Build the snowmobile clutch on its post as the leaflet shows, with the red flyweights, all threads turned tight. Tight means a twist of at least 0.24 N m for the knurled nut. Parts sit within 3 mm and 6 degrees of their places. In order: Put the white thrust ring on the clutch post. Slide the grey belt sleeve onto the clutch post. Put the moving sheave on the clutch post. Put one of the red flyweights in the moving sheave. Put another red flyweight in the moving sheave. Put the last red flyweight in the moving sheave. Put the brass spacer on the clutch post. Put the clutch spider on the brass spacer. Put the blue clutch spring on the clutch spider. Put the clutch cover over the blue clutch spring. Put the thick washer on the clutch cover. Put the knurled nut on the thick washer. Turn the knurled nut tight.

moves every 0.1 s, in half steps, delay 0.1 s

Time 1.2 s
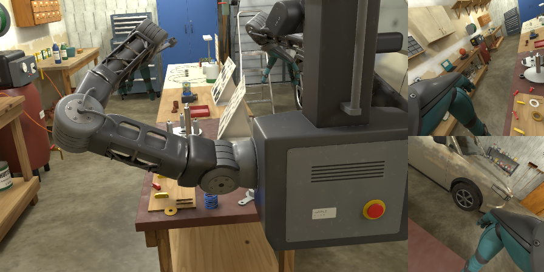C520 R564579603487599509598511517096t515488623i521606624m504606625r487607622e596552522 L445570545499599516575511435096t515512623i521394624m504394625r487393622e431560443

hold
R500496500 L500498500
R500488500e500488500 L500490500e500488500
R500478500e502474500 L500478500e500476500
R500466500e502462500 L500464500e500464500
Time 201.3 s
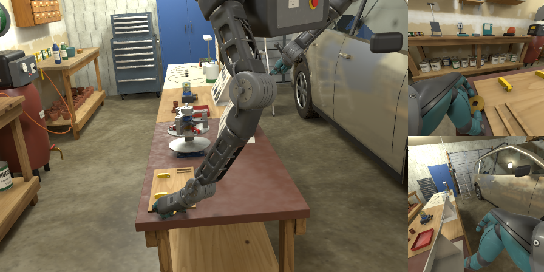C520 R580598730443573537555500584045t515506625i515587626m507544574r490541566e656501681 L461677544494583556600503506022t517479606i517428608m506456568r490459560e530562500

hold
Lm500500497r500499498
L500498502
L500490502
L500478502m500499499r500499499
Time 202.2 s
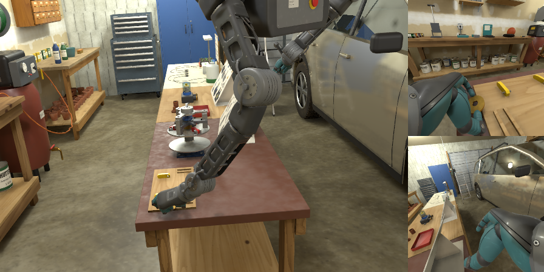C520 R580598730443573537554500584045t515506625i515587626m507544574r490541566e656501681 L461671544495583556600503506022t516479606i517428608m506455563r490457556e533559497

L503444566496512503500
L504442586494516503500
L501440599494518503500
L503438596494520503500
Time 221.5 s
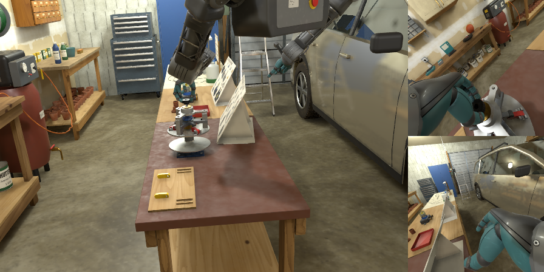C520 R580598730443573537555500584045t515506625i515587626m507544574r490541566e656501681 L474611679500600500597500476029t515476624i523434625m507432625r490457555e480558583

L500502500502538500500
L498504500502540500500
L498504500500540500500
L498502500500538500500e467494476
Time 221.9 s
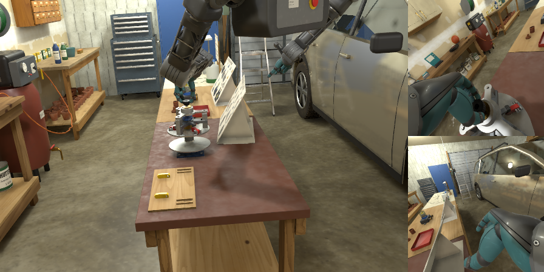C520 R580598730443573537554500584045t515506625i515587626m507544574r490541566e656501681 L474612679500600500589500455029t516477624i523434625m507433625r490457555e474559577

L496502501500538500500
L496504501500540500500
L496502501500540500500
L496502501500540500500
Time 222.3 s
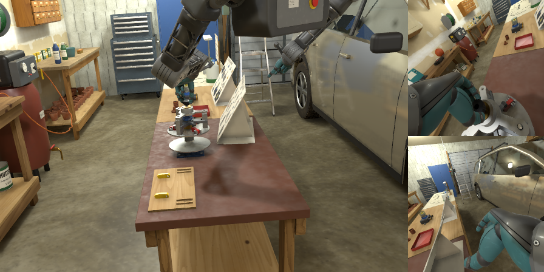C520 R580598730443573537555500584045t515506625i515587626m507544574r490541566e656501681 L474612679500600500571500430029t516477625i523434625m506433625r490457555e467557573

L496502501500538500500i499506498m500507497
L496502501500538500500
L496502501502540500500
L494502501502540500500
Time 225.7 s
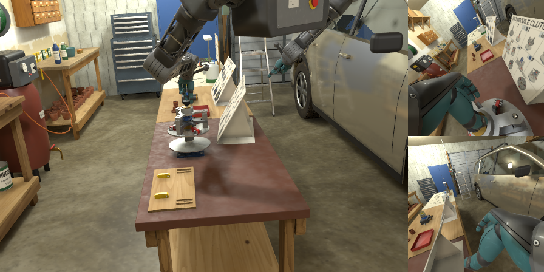C520 R580598731443573537555500584045t515506625i515587626m507544574r490541566e656501681 L476613685500600500526500404044t519485625i524426625m506426625r490460566e462553573

L460500487t493496499
L453498496t490495499
L451498496t488491499
L469496468t487485499
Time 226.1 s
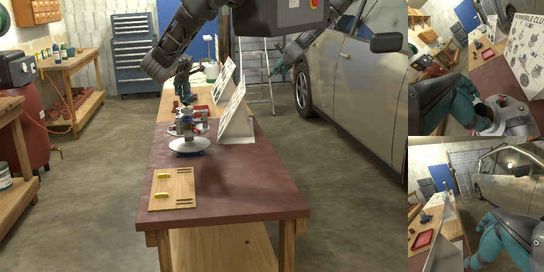C520 R580598730443573537555500584045t515506625i515587626m507544574r490541566e656501681 L470614682500600499527499404053t520493625i524425625m506426625r490460566e459553570

L500496437t493483498
L523504446t500496500e486508453
L531502490t504502501
L541500519t505505501
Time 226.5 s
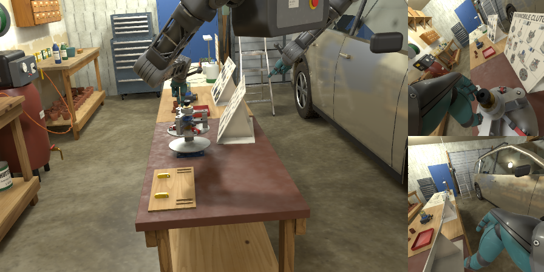C520 R580598730443573537554500584045t515506625i515587626m507544574r490541566e656501681 L469613674499600500527501404038t511477624i524422626m506426625r490460566e456554561

L548502514i500504500
L547504504
L541504505i500504499
L517504536i500501500m500505499
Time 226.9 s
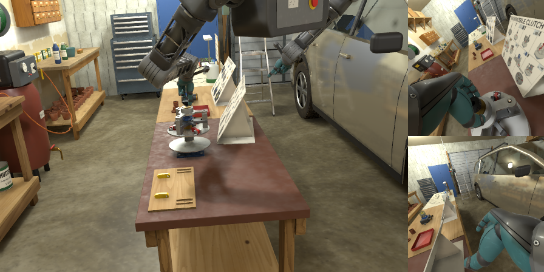C520 R580598730443573537555500584045t515506625i515587626m507544574r490541566e656501681 L477613677499600501527501404043t515481624i524426626m506420626r490460566e459555565

L484504563i500499500m500507498
L466496547m500502499
L472498504
L467500482m500499501
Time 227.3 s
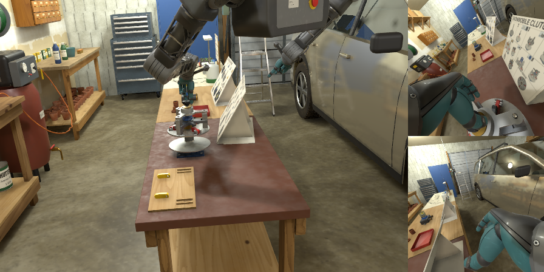C520 R580598731443573537555500584045t515506625i515587626m507544574r490541566e656501681 L476614685500600500526500404044t519485625i524425625m506426625r490460566e462554573

L460500485t493496500
L453498496t490495499m500499500
L451498496t488491499
L469498468t487485498e475494465
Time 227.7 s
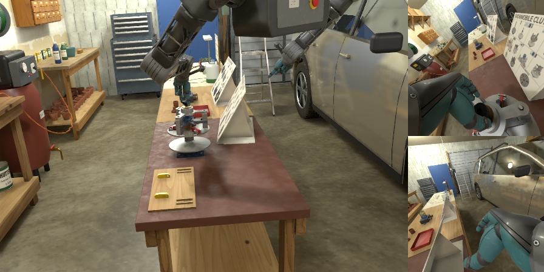C520 R580598730443573537554500584045t515506625i515587626m507544574r490541566e656501681 L470614682500600499527499404053t520493625i524425625m506425625r490460566e460553570

L500496437t493483498
L523504446t500496500
L531502490t504503501
L541500519
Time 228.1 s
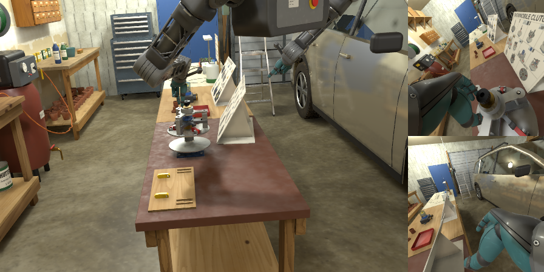C520 R580598730443573537554500584045t515506625i515587626m507544574r490541566e656501681 L469613674499600501527501404039t511477624i523422626m506425625r490460566e456553562

L548502514i501504499
L547504504t501502500
L541504505i500504500
L517504536i500501500m500505499
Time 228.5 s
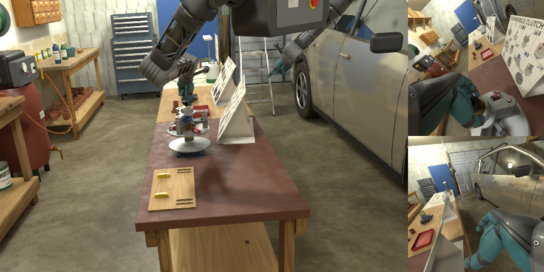C520 R580598730443573537555500584045t515506625i515587626m507544574r490541566e656501681 L476613677499600501527501404043t514481624i524425625m506421626r490460566e459555565

L484502563i500499500m500507499
L466496547m500503500
L470498504m500500501
L465500482t497495499m500499500
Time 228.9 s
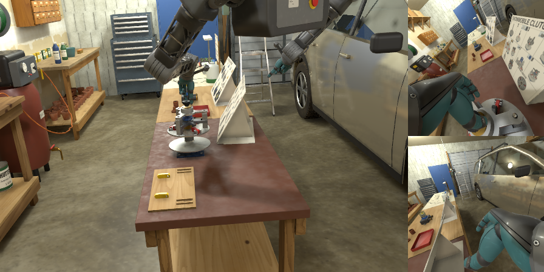C520 R580598731443573537555500584045t515506625i515587626m507544574r490541566e656501681 L476614685500600500526500404045t519485625i524425625m506426625r490460566e462554573

L459500483t494495500m500499500
L457500478t490494500e472492475
L458500469t489490499
L471498478t490487498
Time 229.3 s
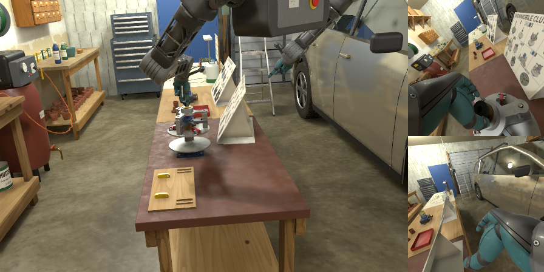C520 R580598730443573537554500584045t515506625i515587626m507544574r490541566e656501681 L470614680499600500527500404047t517487625i524425625m506425625r490460566e459553569

Lt498496499
Lt502502500
Lt503503501
L501500496
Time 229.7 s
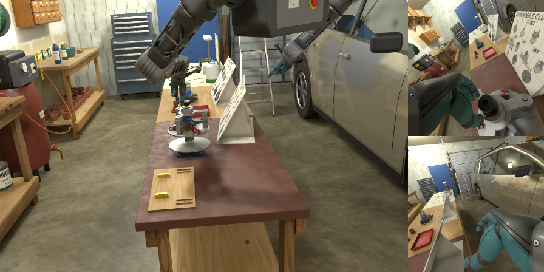C520 R580598730443573537555500584045t515506625i515587626m507544574r490541566e656501681 L468614679499600500526500404040t513480624i524425625m506425625r490460566e456553566

L505500475
L506500457
L516502472
L529500502500500498500
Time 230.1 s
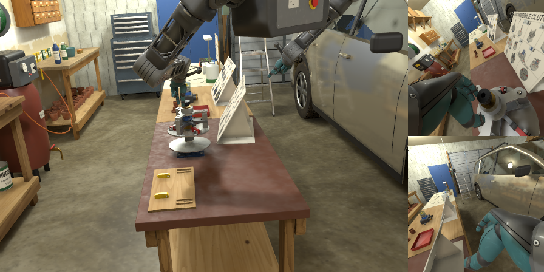C520 R580598730443573537554500584045t515506625i515587626m507544574r490541566e656501681 L468614673499600500527501404042t514481624i524423625m506425625r490460566e455554562

L543500518i500503500
L552502513i501505500
L553502505i501508500
L545504504i500508500
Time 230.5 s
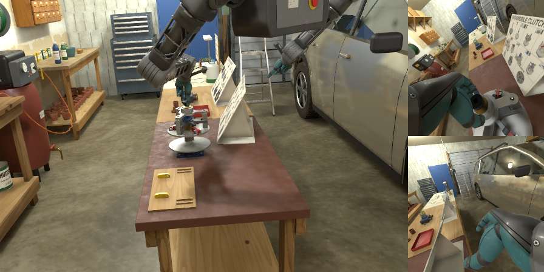C520 R580598731443573537555500584045t515506625i515587626m507544574r490541566e656501681 L475613676500600501527501404045t514481624i524422626m506420626r490460566e458555563

L517506534m501507499
L484504561i500499500m501510498
L468498547m500505499
L471498506m499500500
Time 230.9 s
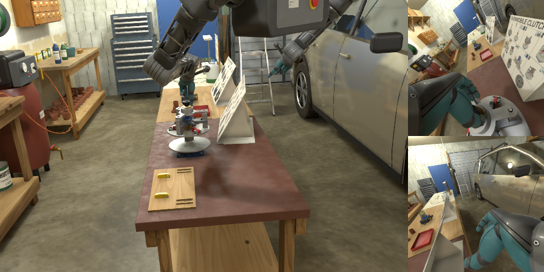C520 R580598730443573538555500584045t515506625i515587626m507544574r490541566e656501681 L477614684500600500526500404042t516484625i524427626m507427625r490460566e462555570

L467500482i500499500
L460500485t495495499m500498500
L455500498t492494499
L458498502t491490499e484486498
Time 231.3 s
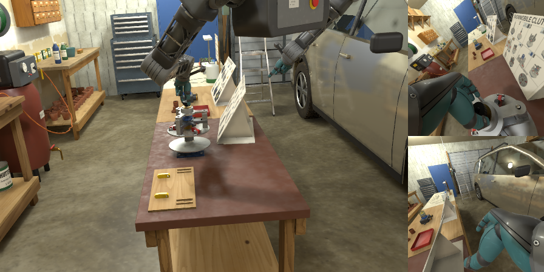C520 R580598730443573537555500584045t515506625i515587626m507544574r490541566e656501681 L472614681500600500527500404049t520489625i524426626m506425625r490460566e460554569

L478496471t493487499e475494467
L503498433t498489499
L523504444t502499500
L531502490t503503501
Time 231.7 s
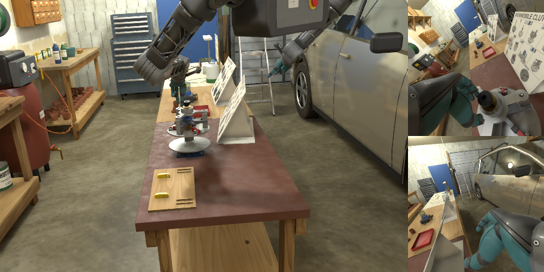C520 R580598730443573537554500584045t515506625i515587626m507544574r490541566e656501681 L469614673500600500527500404038t511477624i524423626m506425625r490460566e456553563

L543500518
L552502515t502503500i501505499
L551502505i500508499
L545502504i500508499
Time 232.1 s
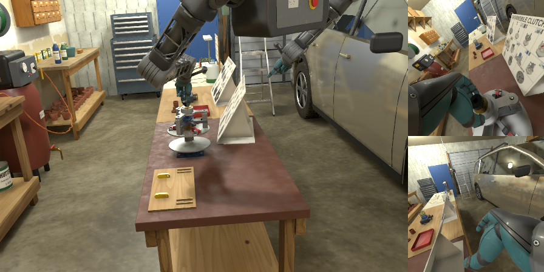C520 R580598731443573537555500584045t515506625i515587626m507544574r490541566e656501681 L474614676500600500527501404045t514481625i524420626m506422626r490460566e458555563

L519504534i500506499m501508499
L484504563i500501500m500510499
L466498547i500498500
L471498506i500497501m499500500
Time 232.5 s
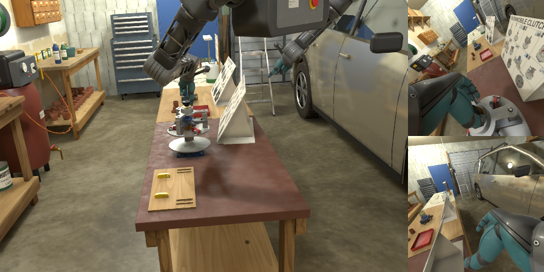C520 R580598730443573538555500584045t515506625i515587626m507544574r490541566e656501681 L477614684500600500526500404042t516484624i524428625m506427625r490460566e462555570

L469500482t497495499m500498500
L462500487t494495500
L455498498t491493500
L458498500t491490499
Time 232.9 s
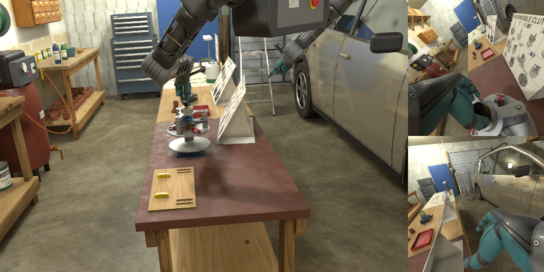C520 R580598730443573537555500584045t515506625i515587626m507544574r490541566e656501681 L472615682500600500527500404049t520489625i524425626m506425625r490460566e460554569

L478496469t493486499e475496467
L503500433t498489499
L521504445t502499500
L531502492t504504500
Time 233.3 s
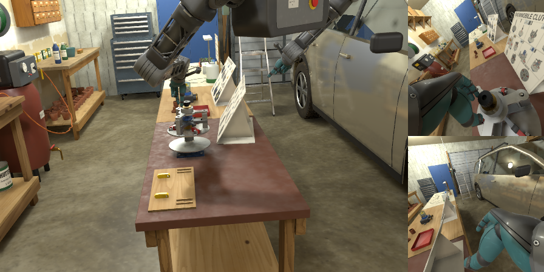C520 R580598730443573537554500584045t515506625i515587626m507544574r490541566e656501681 L468614673500600500527500404037t511476624i524424626m506425625r490460566e456553563

L543498520
L555500517i501504499
L553502505i501507499
L545504504i500507499
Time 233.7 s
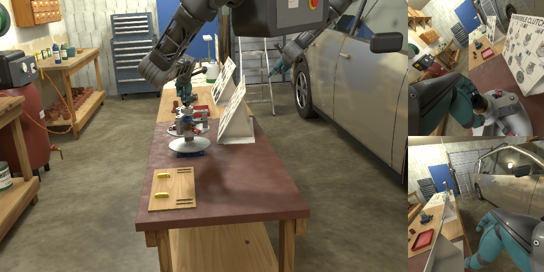C520 R580598731443573537555500584045t515506625i515587626m507544574r490541566e656501681 L474614676500600500527501404044t515481624i524421626m506422626r490460566e458555563

L516504532i500505499m501507499
L484504563i499500500m501510498
L468498547i500498500m500505499
L473498506m499500500
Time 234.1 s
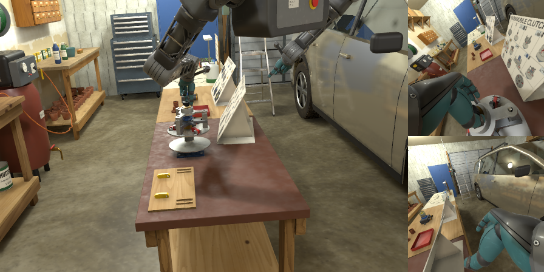C520 R580598730443573537555500584045t515506625i515587626m507544574r490541566e656501681 L477614684500600500526500404042t516484624i524427625m507427625r490460566e462555570

L467500482m500498501
L459500483t495496500e478490483
L457498478t492494500m500499500
L462498473t491491500
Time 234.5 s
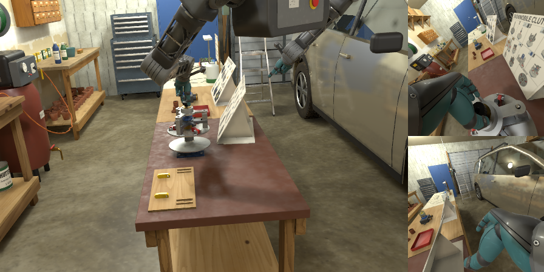C520 R580598730443573537555500584045t515506625i515587626m507544574r490541566e656501681 L472615681500600500527500404048t520488625i524426625m507425625r490460566e460554569

L481498478t494490499
Lt500499499
L500500498t502502500
Lt503503500
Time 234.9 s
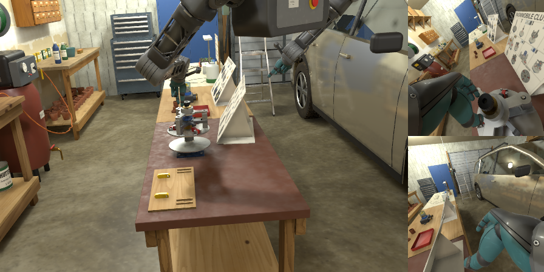C520 R580598730443573537554500584045t515506625i515587626m507544574r490541566e656501681 L468614678500600500526500404039t513479624i524426625m506425625r490460566e457553565

hold
Lt501501500
L501500490
L504500471
L512500472
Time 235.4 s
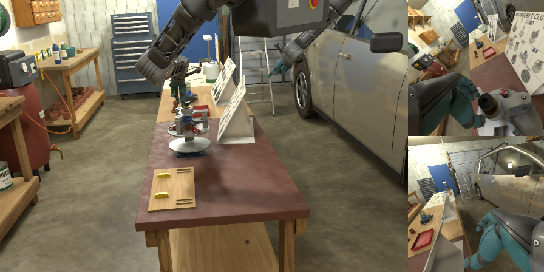C520 R580598730443573537555500584045t515506625i515587626m507544574r490541566e656501681 L468614677500600500526500404041t515481624i524426625m506425625r490460566e456553564

L524500495
L534500516i500501500
L547500518
L552502509i501504500
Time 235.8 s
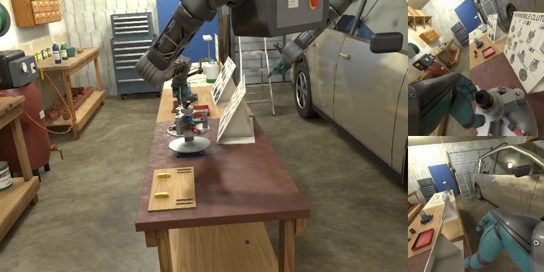C520 R580598730443573537555500584045t515506625i515587626m507544574r490541566e656501681 L471614675500600500527500404043t515481624i523422625m506425625r490460566e457555562

L549502502i500506500
L531502518
L499504555i500501500m501507499
L472500560i500499500m501507499
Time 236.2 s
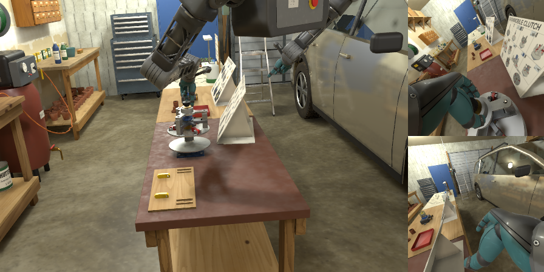C520 R580598730443573537555500584045t515506625i515587626m507544574r490541566e656501681 L479614677500600500527500404043t515481624i524427625m506421626r490460566e461556566

L469496526500500500500m500501500
L470500488i500499500
L461500481t495494500e478492483
L457500492t491495500
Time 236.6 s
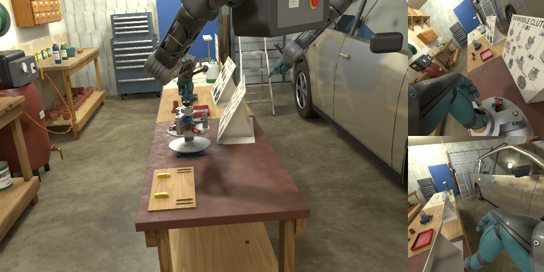C520 R580598730443573537555500584045t515506625i515587626m507544574r490541566e656501681 L475614684501600500526500404044t522484625i524426625m506426625r490460566e462554571

L452500502t489492499
L462498487t488486499
L487494449t493483498
L514500436t499492499
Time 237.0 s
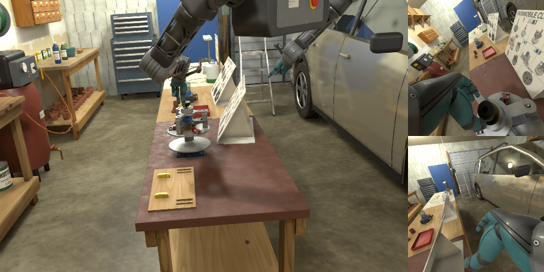C520 R580598730443573537554500584045t515506625i515587626m507544574r490541566e656501681 L468614682500600500527500404043t512484624i524426625m506426625r490460566e458553569

L528504466t503502500
L536500509t504505501
L547502518
L552502509
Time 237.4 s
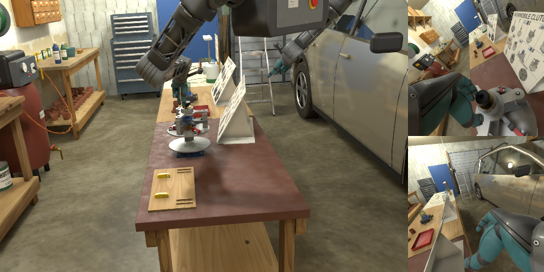C520 R580598731443573537554500584045t515506625i515587626m507544574r490541566e656501681 L471614675499600500527500404041t513479624i523422626m506426625r490460566e458555562

L547502502t501501500i500506500
L531502518
L499504555i500501500m501507499
L474500560i500499500m500506499e507478556
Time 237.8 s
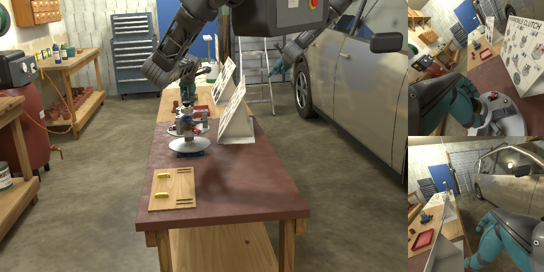C520 R580598730443573537555500584045t515506625i515587626m507544574r490541566e656501681 L479614677500600500527500404042t515481624i524427626m506421626r490460566e461556566

L469496526m500501500
L468500488i500499500
L461500481t495494500m500499500
L457500492t491495500
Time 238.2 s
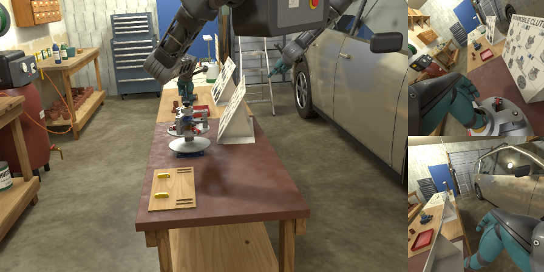C520 R580598730443573537555500584045t515506625i515587626m507544574r490541566e656501681 L475615684501600500526500404044t522484625i524426626m506426625r490460566e461554571

L452500502t489492499
L462498487t488487498
L487494449t493483498
L516500435t500493499
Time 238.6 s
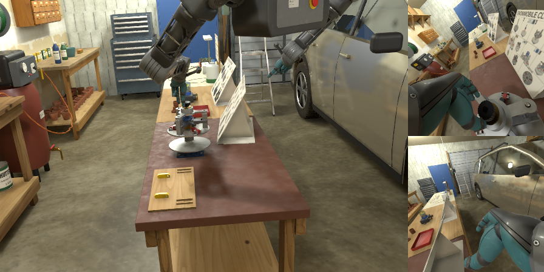C520 R580598730443573537554500584045t515506625i515587626m507544574r490541566e656501681 L467615682500600500527500404044t512484624i524425626m506425625r490460566e459553569

L528504468t503501501
L536500509t504504501
L547500518
L550502509t502502500i501504499
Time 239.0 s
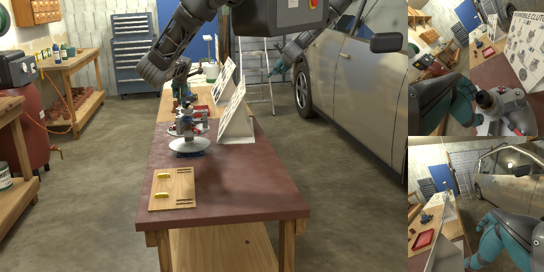C520 R580598730443573537555500584045t515506625i515587626m507544574r490541566e656501681 L470614674500600500527500404039t513478624i523423626m506425625r490460566e458555562

L547502502i501506499
L531504518i500505499e511498525
L499504553i500501500m500507499
L472500560i500499500m500506499
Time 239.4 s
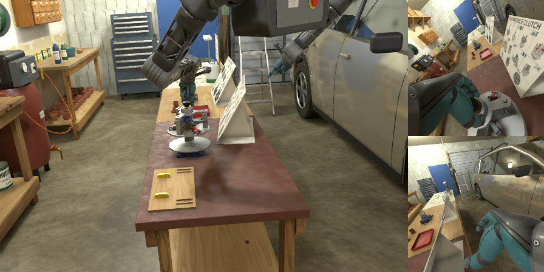C520 R580598730443573537555500584045t515506625i515587626m507544574r490541566e656501681 L479615677500600500527500404042t515481624i524427625m506421626r490460566e461556566

L469498526m500501500
L470500490t498497500m500499500
L463500483t495495499
L457500480t491495499
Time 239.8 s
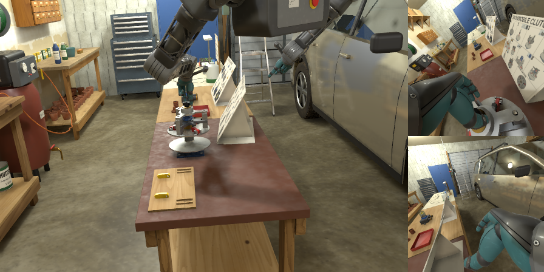C520 R580598730443573537555500584045t515506625i515587626m507544574r490541566e656501681 L476615684501600500526500404044t521485625i524426625m506426625r490460566e462554571

L456500472
L462498473t488488499
hold
Lt501500500
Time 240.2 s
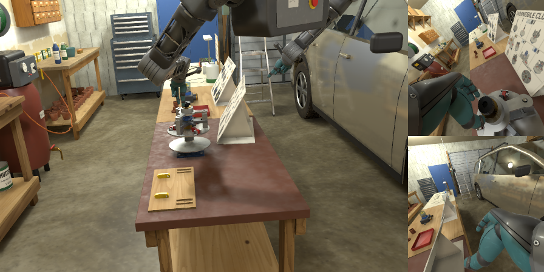C520 R580598730443573537554500584045t515506625i515587626m507544574r490541566e656501681 L468615679500600500527500404040t513480624i524426625m506425625r490460566e458554566

hold
Lt503503500
L506500499
L520500499
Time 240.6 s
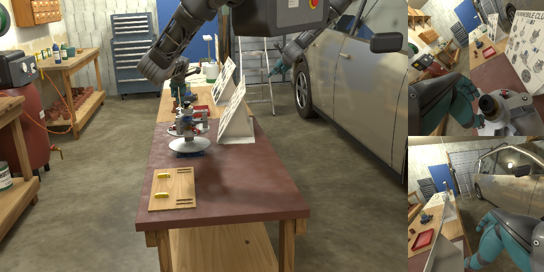C520 R580598730443573537555500584045t515506625i515587626m507544574r490541566e656501681 L468615679500600500526500404040t514480624i524426625m506425625r490460566e458554566

L528502500
L528502500
L518502502
L510502501
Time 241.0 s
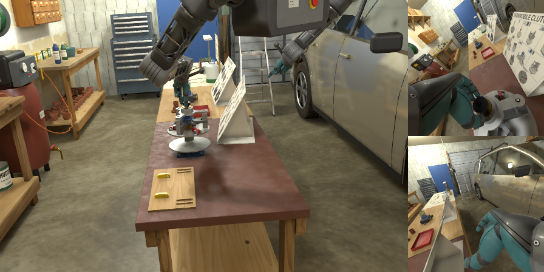C520 R580598730443573537555500584045t515506625i515587626m507544574r490541566e656501681 L472615678500600500526500404041t514481624i524426625m506425625r490460566e459555566

hold
hold
hold
Lt501496500i500504500m500505500
hold
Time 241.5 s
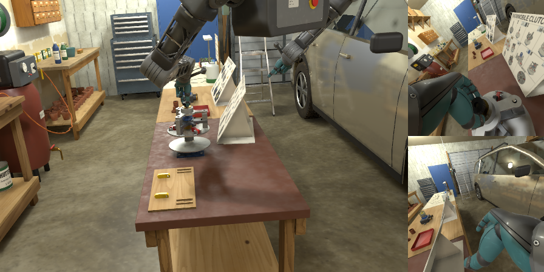C520 R580598730443573537555500584045t515506625i515587626m507544574r490541566e656501681 L473615679500600500526500404041t514481624i524426625m506425625r490460566e460555566

Li500504500m500505500
Lt500497500i500504500m500505500
Lt500502500m500505500
Li499499500m500505500
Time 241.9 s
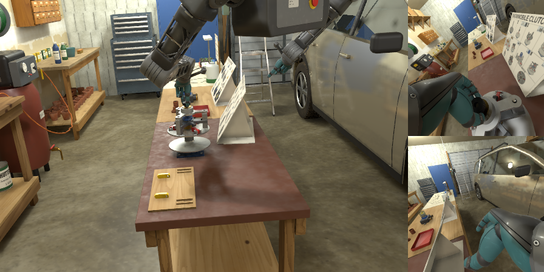C520 R580598730443573537555500584045t515506625i515587626m507544574r490541566e656501681 L473615679500600500526500404032t515478624i524431625m506433625r490460566e460555566

Lt501494500i499501500m500502499
Lt501483497i499507499m500507497r500500497
Lt501483496i499508498
Lt501487497i499506498r500500497
Lt501485496i499508498m499508497r500500497
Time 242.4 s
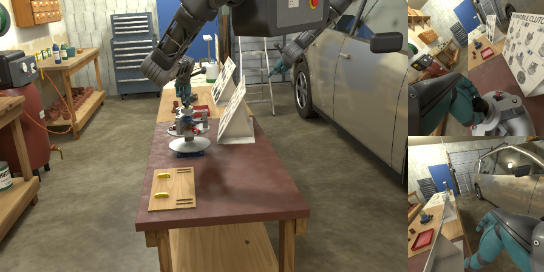C520 R580598730443573537555500584045t515506625i515587626m507544574r490541566e656501681 L473615679500600500526500404029t515476624i524432625m506433625r490460564e460555566

Lt502482495i499509498m499509496r500500497
Lt502481495m500510496r500500497
Lt502479494i499511497m500511496r500499497
hold
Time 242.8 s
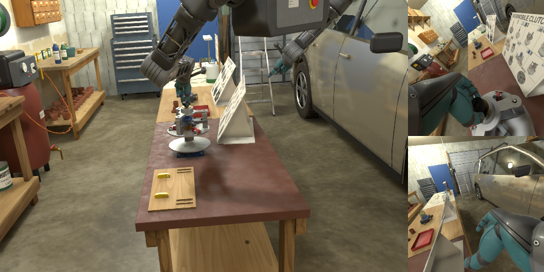C520 R580598730443573537555500584045t515506625i515587626m507544574r490541566e656501681 L473615679500600500526500404028t515476624i524432625m506434625r490460560e460555566

L500500500500508502500t502478494i498512497m500512496r500499498
L500498500500522502500t502477494r500499498
L500498500500534500500t502477493
L500500500500538498500t501476493r500499499
